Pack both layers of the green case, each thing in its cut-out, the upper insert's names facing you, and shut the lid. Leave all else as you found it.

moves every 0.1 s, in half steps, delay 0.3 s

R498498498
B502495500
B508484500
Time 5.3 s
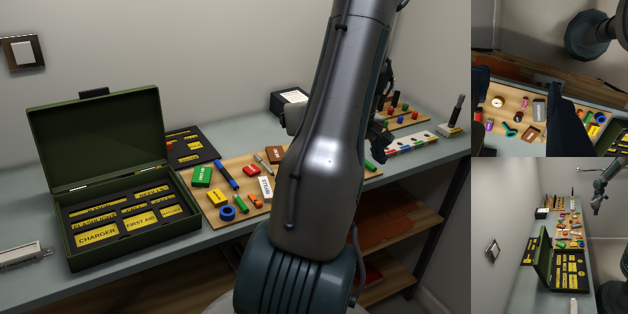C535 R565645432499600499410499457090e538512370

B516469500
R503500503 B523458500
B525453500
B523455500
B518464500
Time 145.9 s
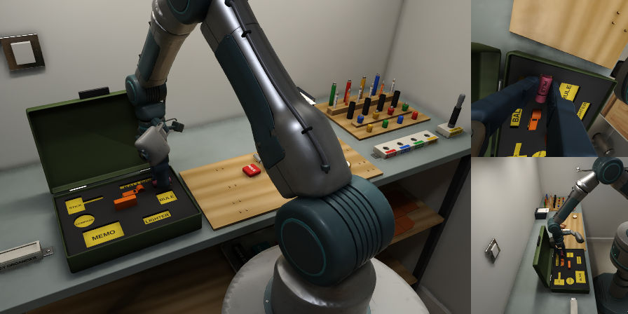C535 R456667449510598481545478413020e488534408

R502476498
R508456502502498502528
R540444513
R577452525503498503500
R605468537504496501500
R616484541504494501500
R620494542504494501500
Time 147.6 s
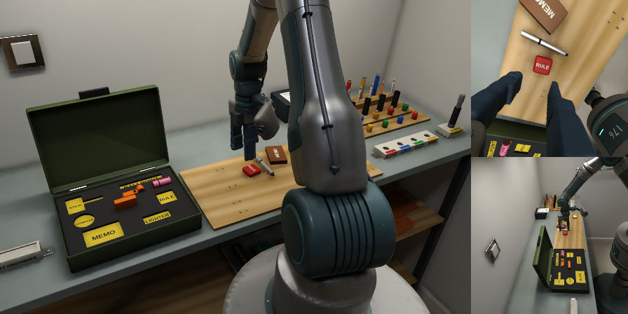C535 R513660470505599490554489417048e522525413

hold
hold
hold
hold
hold
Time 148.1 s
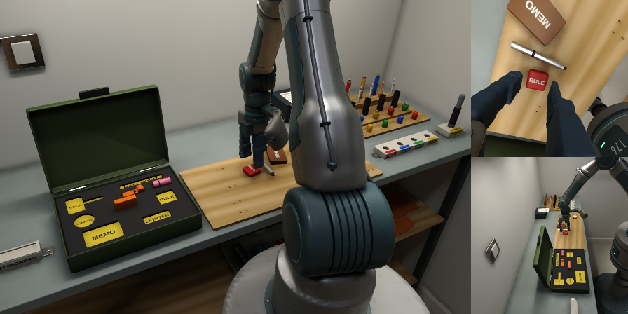C535 R518667472506599491555489417048e524529418

R497496497
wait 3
R499512496
R499526496
R499532496
R498526498
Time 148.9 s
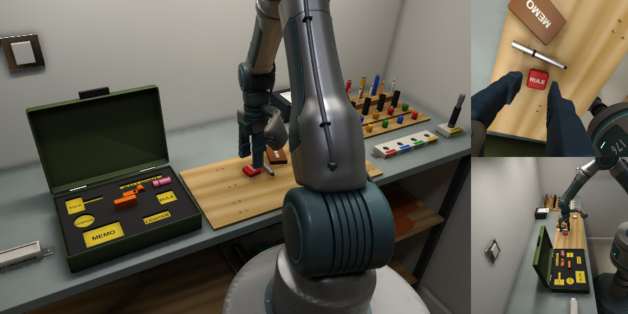C535 R517667472506599491555489417048e523529418

R498518498
R498514500
R498508500
hold
R498498498
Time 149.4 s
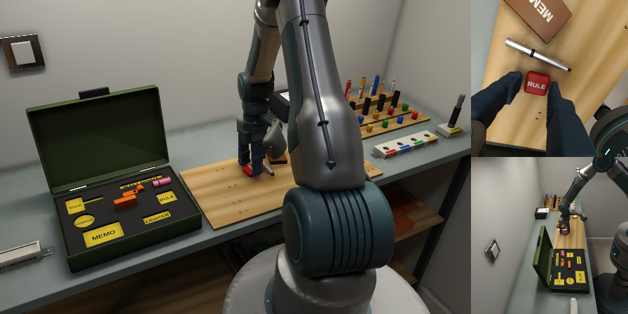C535 R517674471506599491555489417048e523532421

R498498498500500500491
hold
R500498498
hold
hold
hold
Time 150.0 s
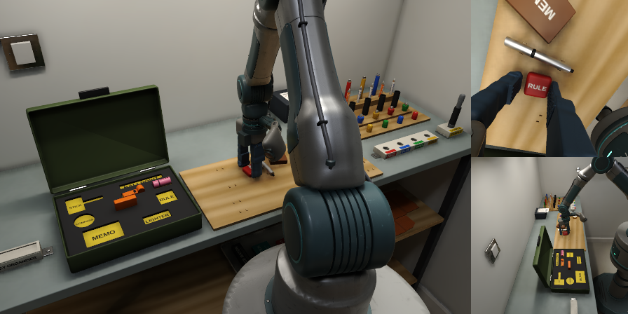C535 R517675472506599491555489417047e522534422

R498474498500496500500
R497446495500490500500
R484410488502472500500
R468396479500454500500
R440402465500438500500
R417426449500428500500
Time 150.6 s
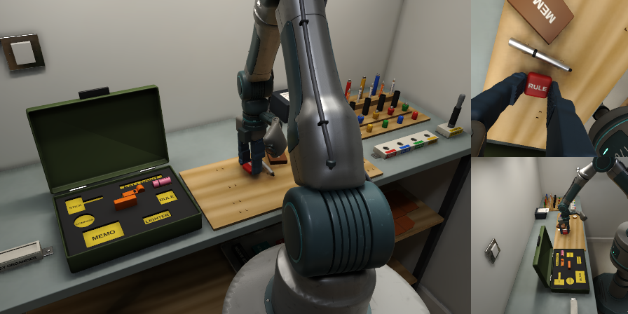C535 R517671472506599491557489419041e523531419

R400456440500424500500
R396478439500422500500
R395492439498422500500
R395496439498424500500
R391502436500426500500
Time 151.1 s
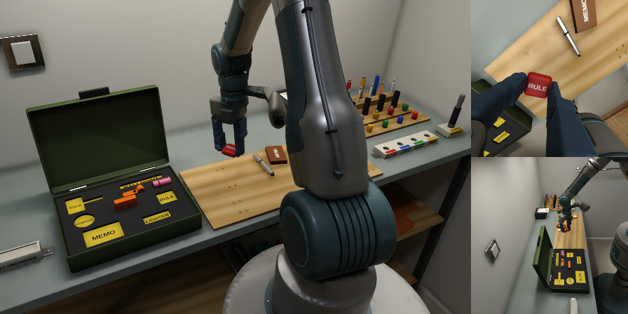C535 R501651462509600496591490459041e516517402

R391508436500428502500
R404518443500440502500
R424526455500456502500
R457536472500472502500
R482534488500486502500
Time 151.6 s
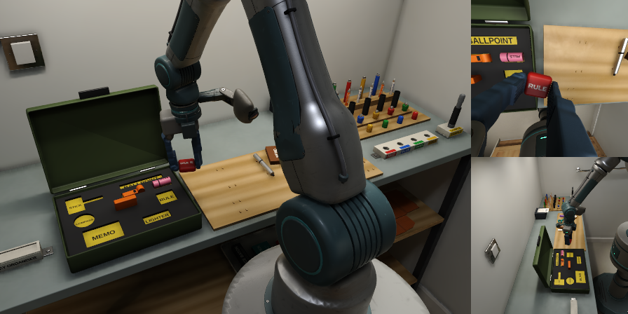C535 R474651447511599502597489523041e503515393

R500522498
R502506500500500502500
hold
R502498498
hold
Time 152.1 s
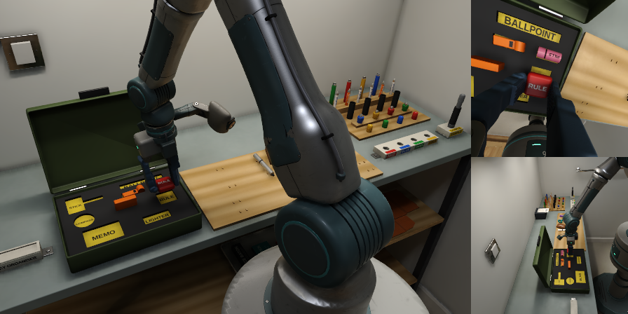C535 R464658441510599504588489546041e496519393

hold
hold
R504498499
hold
R504498501
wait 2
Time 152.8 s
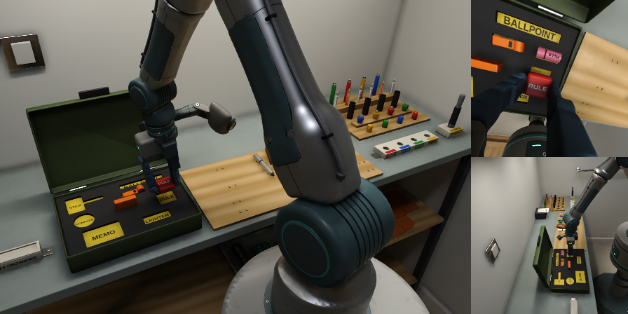C535 R464659441509599504589490545041e496519393

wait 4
R503512497
R503528497502500500500
R502534498
R500526498
R502518498
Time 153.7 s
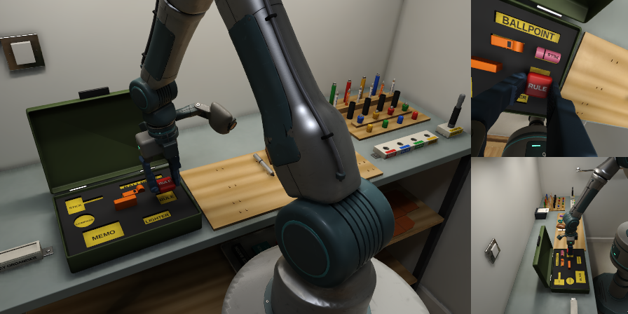C535 R464659441509599504589490545041e495519393

R502514498
R502508498
R500504498500500500503
hold
hold
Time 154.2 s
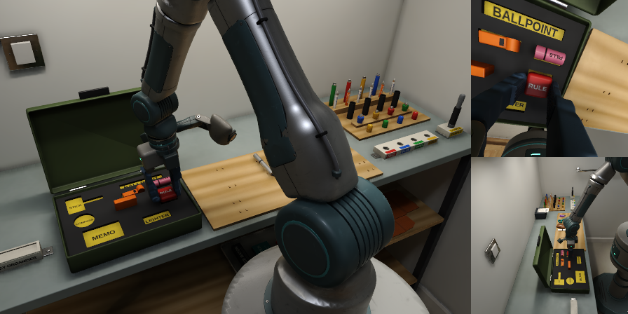C535 R464666441509599505589489545041e493523397

R502498500
hold
hold
hold
hold
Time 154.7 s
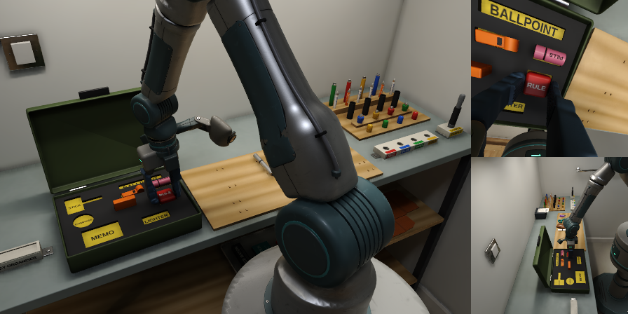C535 R464667441510599505588489545044e492523397

hold
R506474499
R515454505500504500524
R550448525500516500500
R586462547500528500500
R613476563500538500500
R621488567500544498500
R621494567501548496500
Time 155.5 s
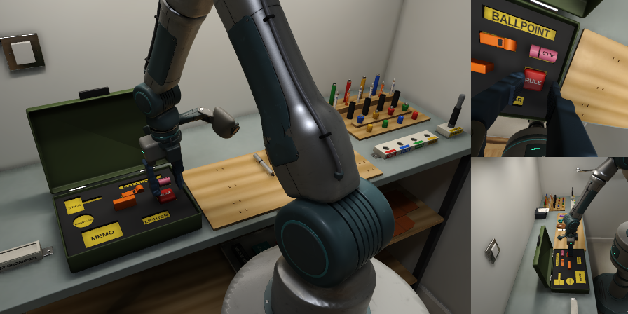C535 R468660443510599505590489542047e497520395

R621496567501550496500
R620498569501554496500
R621498567501556496500
R621498567501558496500
R619498566501558496500
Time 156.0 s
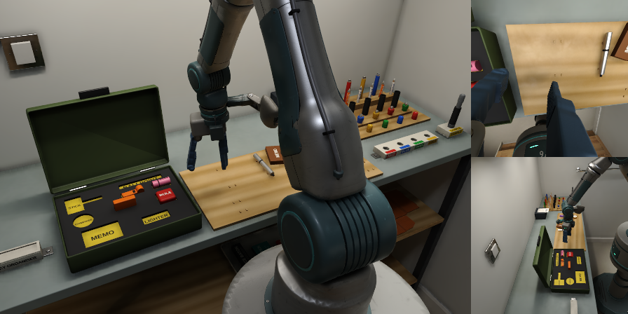C535 R496657459511599500599489506068e512519403

R619500566500558498500
R619498566500558498500
R619498566499558496500
R619498564499556496500
R617498564498554498500
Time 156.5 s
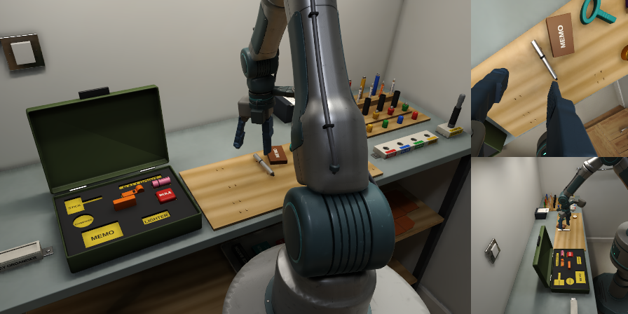C535 R525658477511599494590487458068e526525414

R617498564500550498500
R615502566500546498500
R609508562500542498500
R595520553500536498500
R573532540500528498500
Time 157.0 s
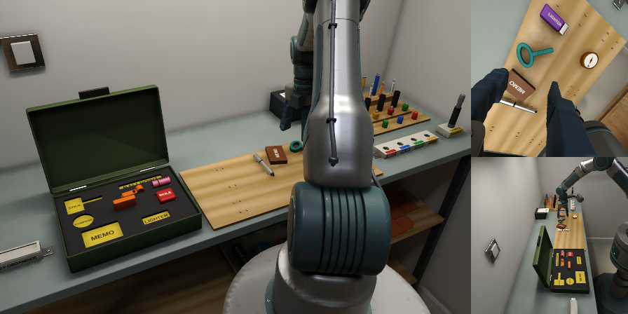C535 R555658494508599487560485421068e543537425

R540538523502516498500
R514536509502508498500
R500522498
hold
hold
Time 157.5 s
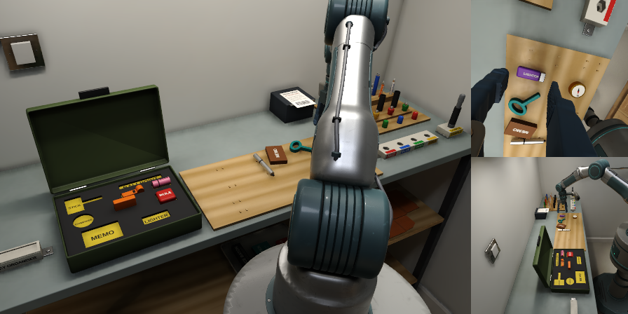C535 R577664506504599484535483408068e555554435

hold
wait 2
R497496497
R495496497
hold
hold
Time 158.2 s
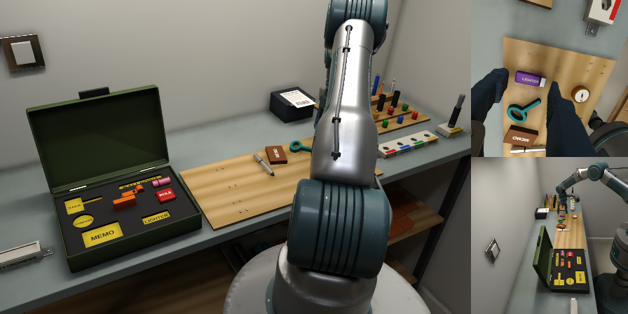C535 R577667507505599485534484407068e555556435

hold
R499510496
R499524496
R498532498
R498526500
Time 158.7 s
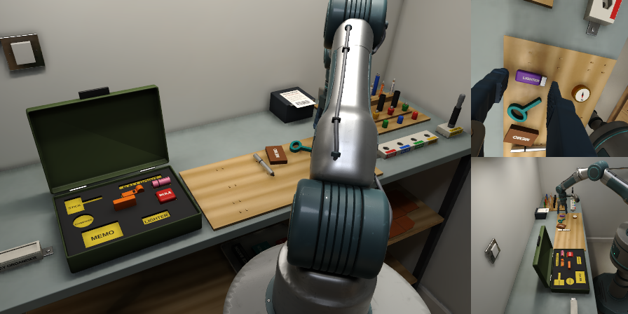C535 R576667507505599485534484407068e555555435

R498518500
R498512500
R498506500
R498502500
hold
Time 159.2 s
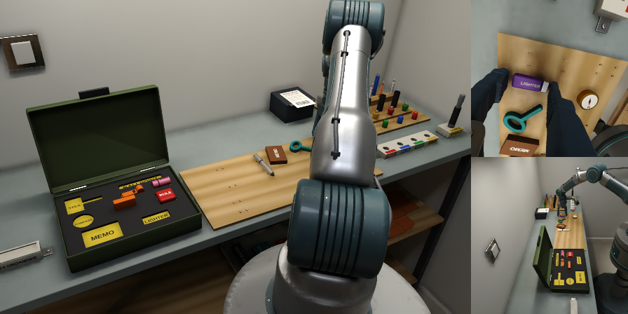C535 R576674507505599485534484407068e555559437

R498498498500500500491
hold
hold
hold
R501496496500500498497
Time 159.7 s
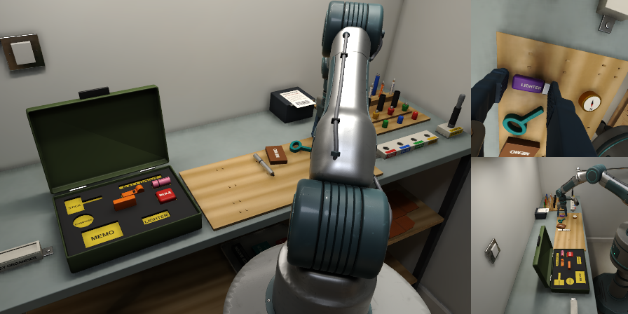C535 R576675507505599484534484407066e555560438

hold
R498496498
hold
hold
R499474496
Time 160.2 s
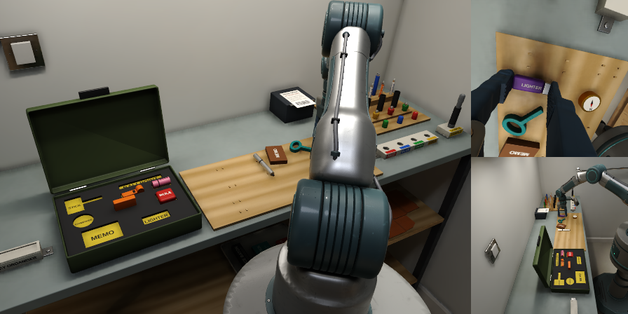C535 R576675507505599484534484407061e555560438

R497446495502504500500
R486412489502510500500
R471398475500518500500
R441404459500524500500
R418424442500526502500
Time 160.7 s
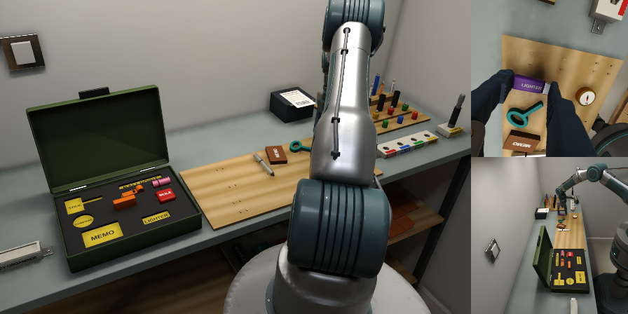C535 R576669507505599485532484407061e555557436

R401454428500528502500
R394474424498530502500
R390492421498534500500
R390496423498534500500
R388498421500536502500
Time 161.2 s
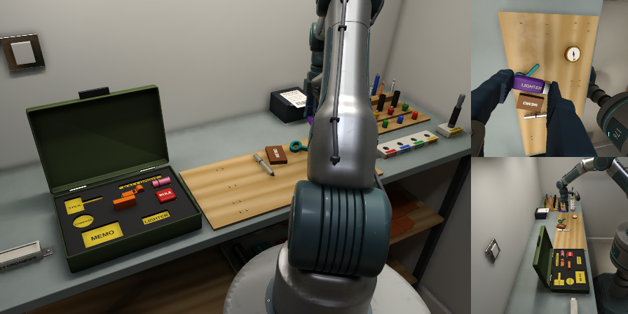C535 R558651494502599485511485402061e547537425

R388498421499536504500
R388498421500538502500
R390498421500538502500
R388498423500538502500
R388498421500538502500
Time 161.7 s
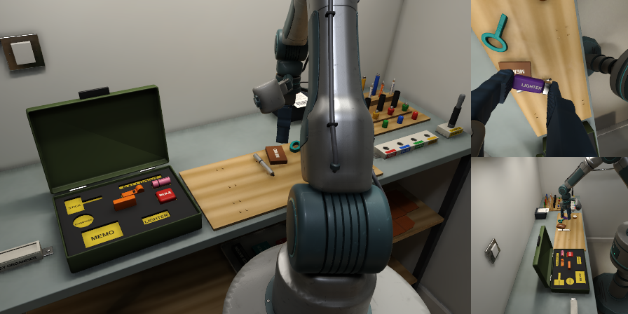C535 R531650475498599485481484403061e535524414

R388498423500538502500
R388498421499538504500
R388498423499538504500
R388498423500538502500
R388498423500536502500
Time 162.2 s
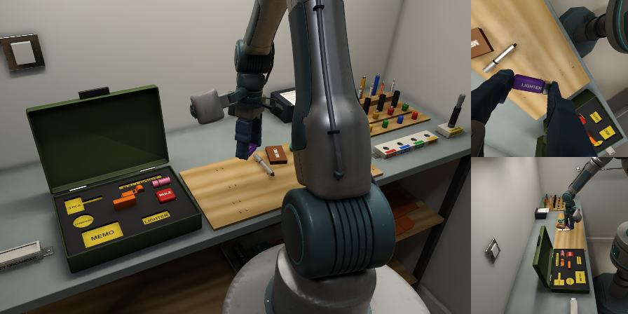C535 R504650456493599486450485415061e523516403

R390498423499534504500
R390498423499532504500
R390500423500532502500
R390502423500528502500
R393506426499526504500
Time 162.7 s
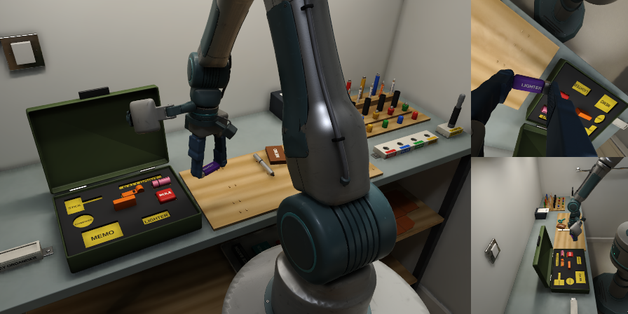C535 R476650437489599489426485434061e513512392

R409518438499522504500
R429528450499516504500
R459534471500510502500
R482534488500506502500
R498522498
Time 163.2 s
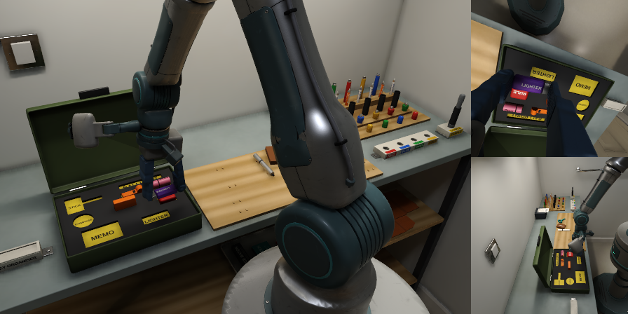C535 R452653419487599492413485453061e501512383

R502508500
hold
hold
hold
R502498500
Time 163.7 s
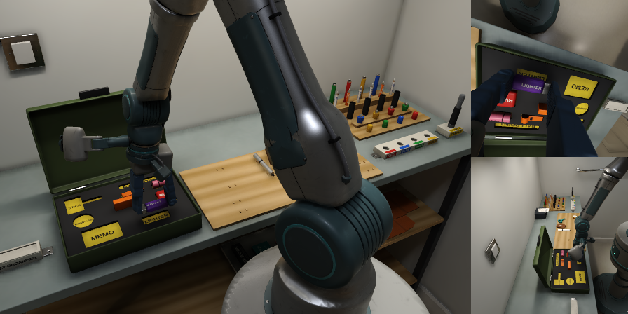C535 R448659417486599492412484456061e495515385

R506498501
R506498501
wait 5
R502510498498500498500
R502524498497498497500
R502532498
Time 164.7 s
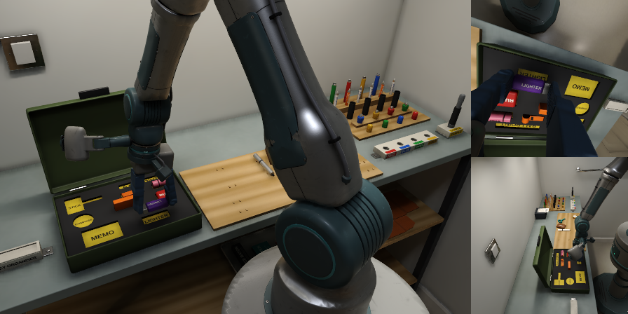C535 R448659417486599492412484456061e495515385

R502526500
R502518498
R502512498
R502506498
R502502500500500500503
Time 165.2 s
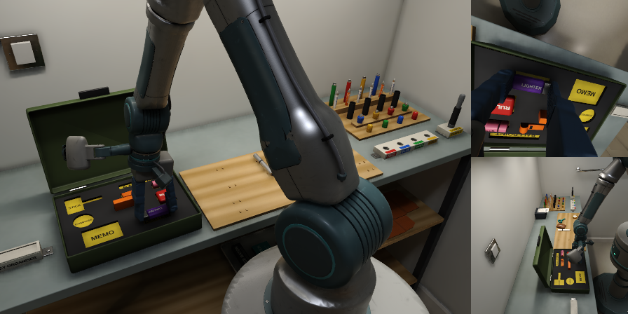C535 R448665417488599491412485455061e492519389

hold
hold
hold
hold
hold
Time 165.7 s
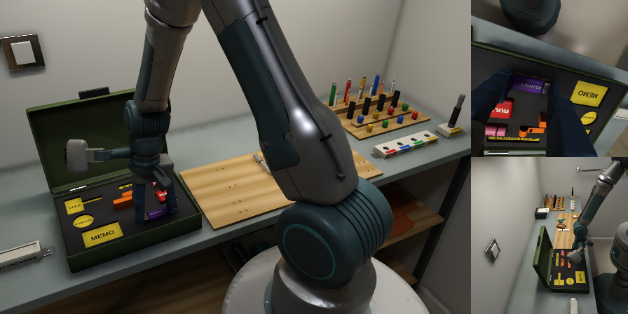C535 R448666417488599491412485456064e490520390

hold
R505478503
R514460511500502500494
R541452535500504500500
R569464562500506502500
R586478584500508502500
R593488591500510502500
R593496590500512500500
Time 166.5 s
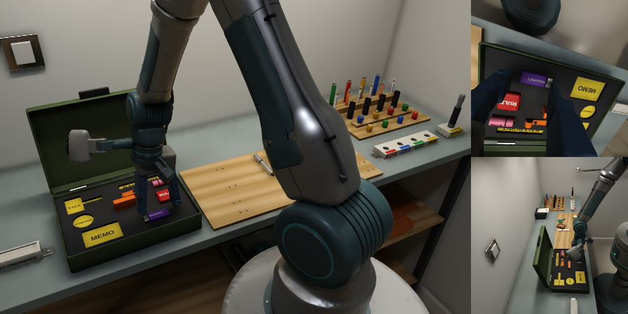C535 R451660420488599491411485457064e495517388

R595498590502512500500
R595498590502514500500
R595498592502514500500
R593500590500514500500
R593500591502512500500
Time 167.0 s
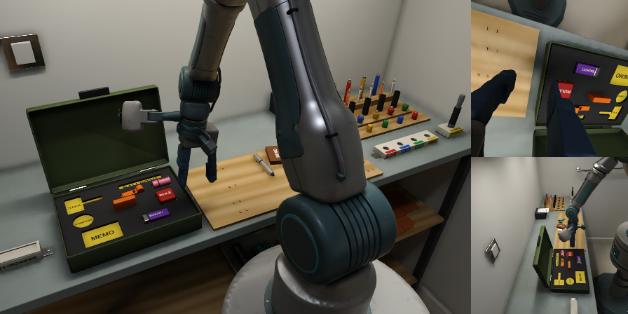C535 R473658442484598491408482465058e509517398

R593498590502514500500
R593498590502514500500
R593498590502512500500
R593500591502512500500
R589504589502512500500
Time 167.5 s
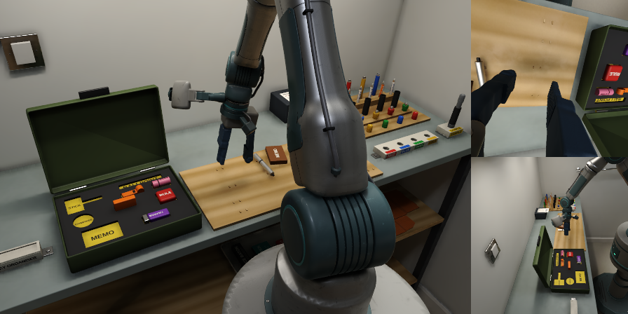C535 R496658466481598494405480476058e521521409

R586508584500510500500
R573518571500508500500
R558528555502506500500
R531534529
R510532510502502498500
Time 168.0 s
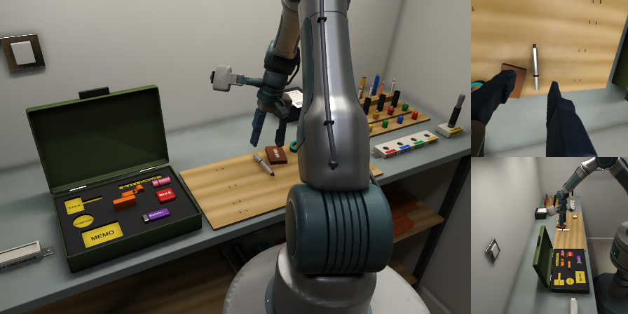C535 R519659488479598495403479485058e533531421

R498520498
hold
hold
hold
hold
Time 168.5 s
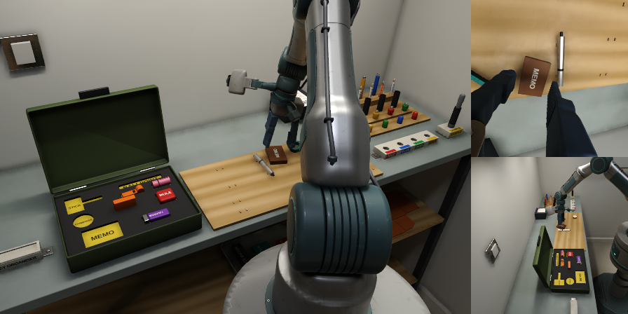C535 R526666496479598496403479488058e538539427

hold
hold
R497496495
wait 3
R498512498
R497526497
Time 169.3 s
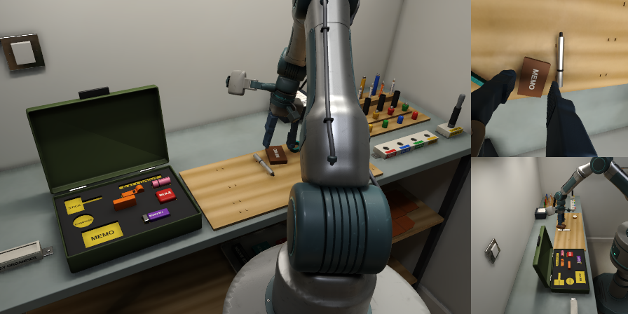C535 R526666496479598497403479488058e537539427

R497532495
R497526495
R501518496
R502512498
R502506498
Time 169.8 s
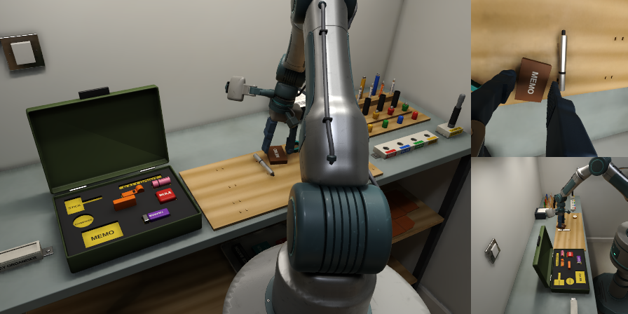C535 R526671496479598496403479488058e537541429

R500502498
hold
R500498498500500500491
hold
hold
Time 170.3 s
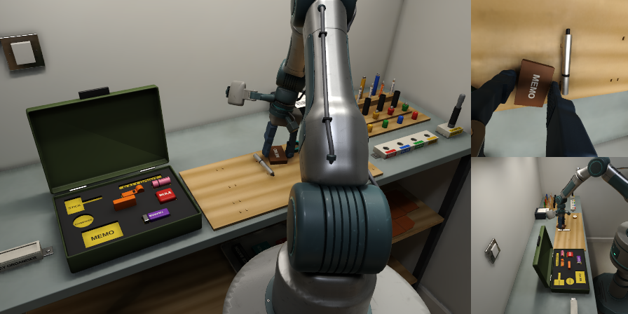C535 R526674496479598497403479488058e538543430

hold
R499496496502500500497
hold
hold
hold
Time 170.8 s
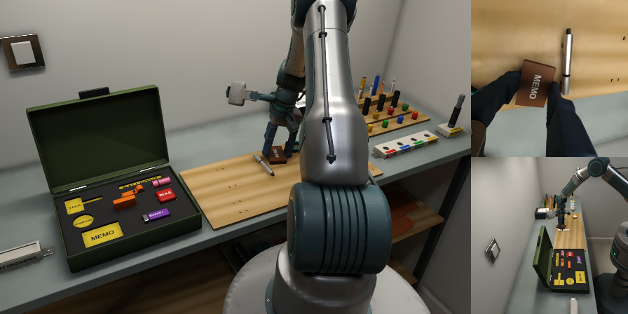C535 R526674496479598497403479488051e538543431

R498472498500498500500
R495444495500494500500
R485410484500484500500
R470396469500472498500
R446402446500462498500
R424426424498456500500
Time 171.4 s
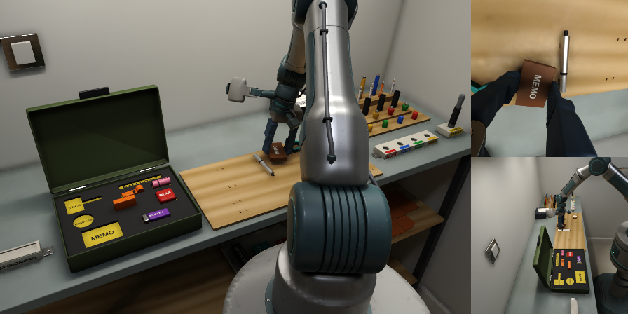C535 R526670496479598497403479487051e538540428

R409458409498452500500
R404478404498450500500
R401492399498446502500
R401496401498444502500
R401500401498442502500
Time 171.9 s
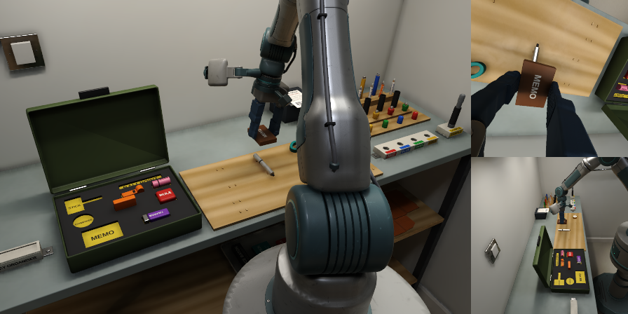C535 R512650482482598491412480457051e530525415

R401500401500440500500
R401498401500440500500
R401498401498440502500
R401498401498440502500
R402498401498440502500
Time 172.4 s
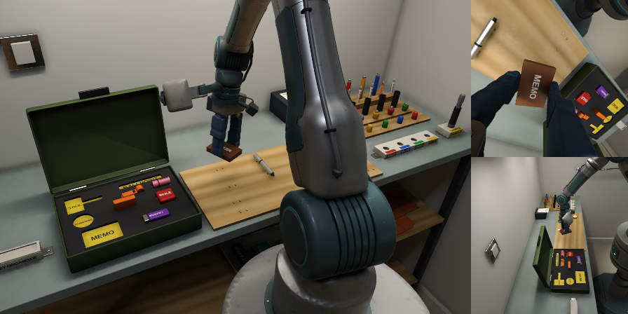C535 R488649458488598483443480421051e516519404

R402498401498442502500
R402498401498444502500
R402498403498446502500
R402498403500450502500
R402502403500454502500
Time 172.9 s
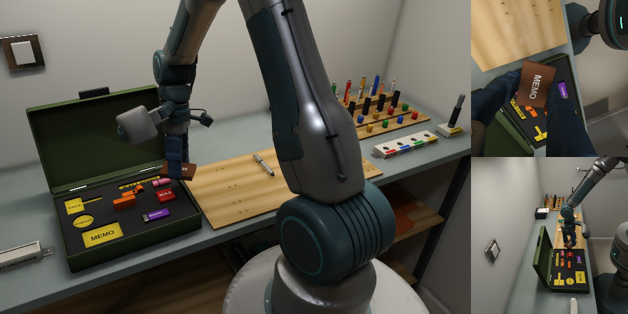C535 R464649433498598479490479403051e502516393

R406508406498458502500
R417518419498464502500
R436528437498472502500
R463534463500482502500
R485534484500492502500
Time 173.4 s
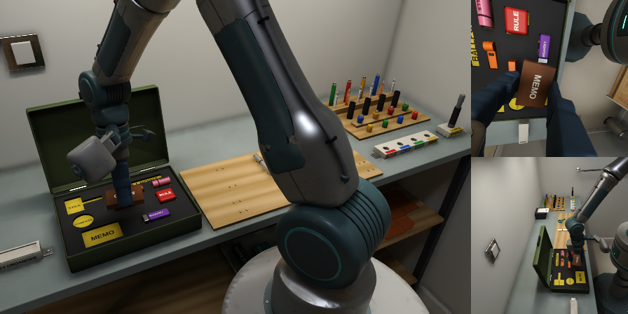C535 R440650409507598481531479407051e488518382

R498522498
R502508500
hold
R502498498
hold
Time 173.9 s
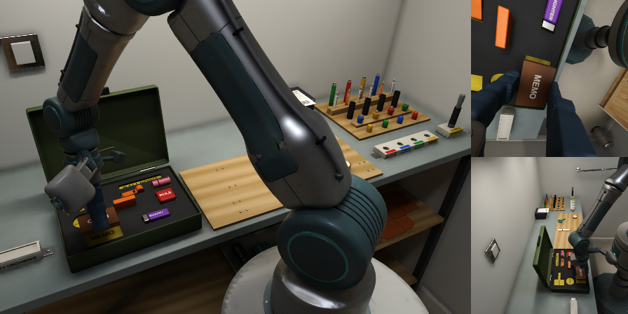C535 R430658401510598481545479413051e478523380

hold
hold
R506498501
hold
hold
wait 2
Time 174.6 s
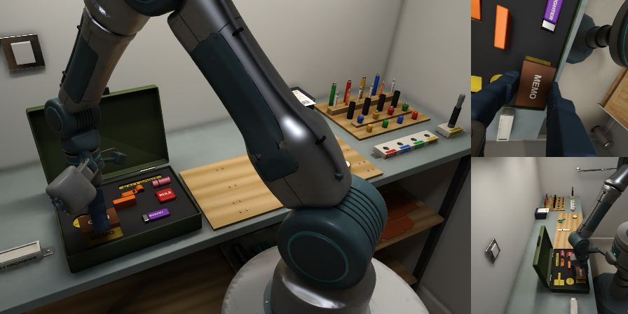C535 R431658401509598481545479413051e478523380

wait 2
R504510499500498500500
R504522499
R502528498
R502524498
R502516498500500500500
R502512498
R502506500
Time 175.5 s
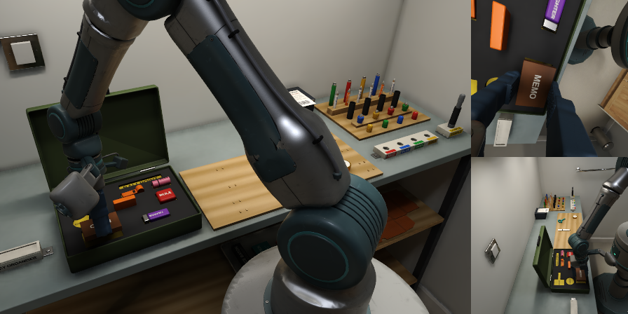C535 R431662401510598481545479413051e477525382

R502502498500500500503
hold
hold
hold
hold
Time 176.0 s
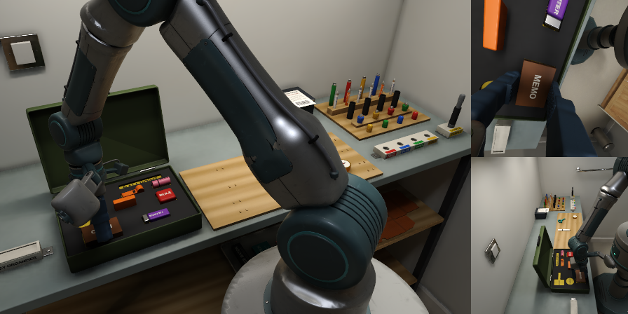C535 R431665401510598481545478413051e475527383

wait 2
R507476504500498500500
R518458512500494500467
R545452536500484500500
R577466561498474500500
R595478580497466497500
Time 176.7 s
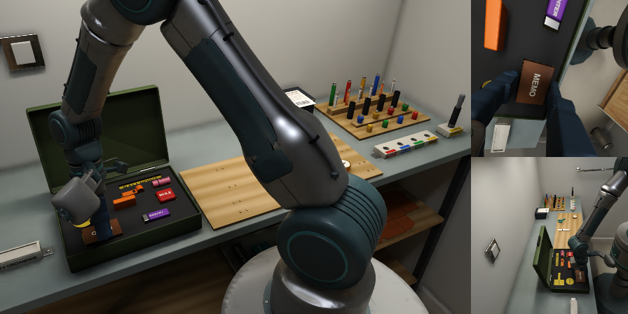C535 R431663401510598481546478414054e475526383

R602488585497462497500
R604496586499458496500
R606498586499454496500
R606498588499450494500
R606498588499448494500
